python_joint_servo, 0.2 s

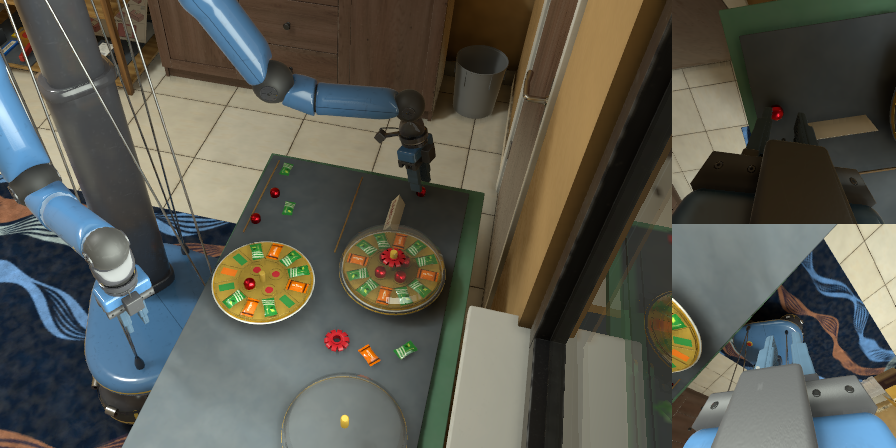R joints -5 5 104 0 -109 3, 460 -180 121, 0 0 -100, 5 -100 0, 23. L joints 45 23 66 6 -77 -29, 481 585 61, 23 8 -97, 30 -95 -1, 34. Torso joints 745. Base. Camera 1272 -319 1211, -52 42 -74, 62 78 0
right.servo_j([-0.093, 0.093, 1.808, 0.002, -1.906, 0.046])
right.gripper.move(0.023)
left.servo_j([0.789, 0.408, 1.159, 0.113, -1.345, -0.501])
left.gripper.move(0.034)
torso.move(0.745)
base.move(0.000, 0.000, 0.000)

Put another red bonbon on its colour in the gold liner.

right.servo_j([-0.091, 0.093, 1.808, 0.002, -1.906, 0.044])
left.servo_j([0.808, 0.431, 1.110, 0.120, -1.303, -0.464])
